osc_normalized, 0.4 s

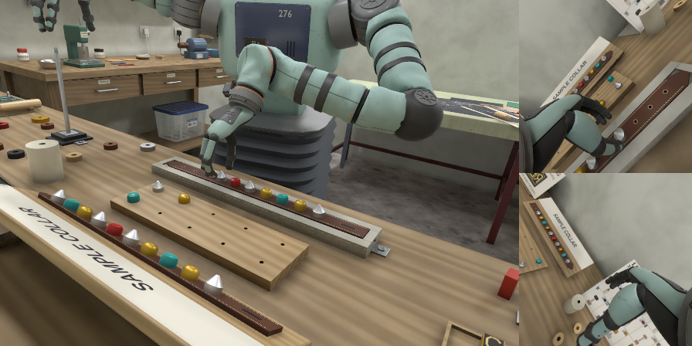R 441 -277 276, 0 0 -100, 100 0 0, 81, tips 13 -10 103, 18 89 104, 3 90 105. L 428 24 49, 0 0 -100, -97 26 0, 37, tips 12 -15 105, 21 -64 106, 6 -64 105. Camera 981 290 299, -87 -30 -39, -34 94 6

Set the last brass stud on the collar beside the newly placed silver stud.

[0.000, 0.000, 0.000, 0.000, 0.000, 0.000, -1.00, 0.000, 0.000, 0.000, 0.000, 0.000, 0.000, 0.000, 0.000, 0.000, 0.389, -0.094, 0.042, 0.000, 0.000, 0.000, 0.08, 0.000, 0.000, 0.000, 0.000, 0.000, 0.000, 0.000, 0.000, 0.000]
